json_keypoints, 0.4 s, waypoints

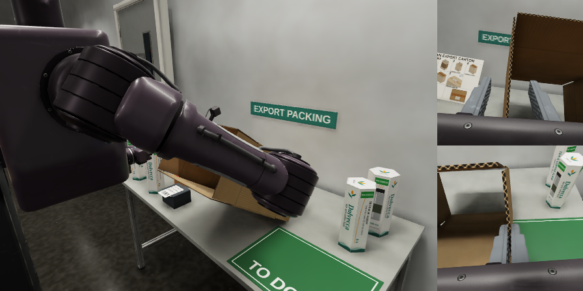R 516 11 430, 82 -1 -57, 1 -100 4, 3. L 442 363 396, 100 1 7, 1 -100 4, 50. Base. Camera -41 -564 725, 62 72 -32, 75 -66 -3
{"right": {"points": [417.5, 12.9, 499.0, 515.6, 22.8, 429.7, 515.9, 0.2, 430.7]}, "left": {"points": [322.6, 361.0, 388.4, 442.6, 327.7, 398.0, 441.9, 397.4, 394.9]}, "base": [0.0, 0.0, 0.000]}

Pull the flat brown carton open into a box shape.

{"right": {"points": [416.9, 12.5, 498.7, 514.8, 21.1, 429.2, 515.1, 1.0, 430.1]}, "left": {"points": [363.2, 359.3, 380.5, 483.5, 327.9, 392.9, 481.8, 397.6, 390.1]}, "base": [0.0, 0.2, 0.000]}
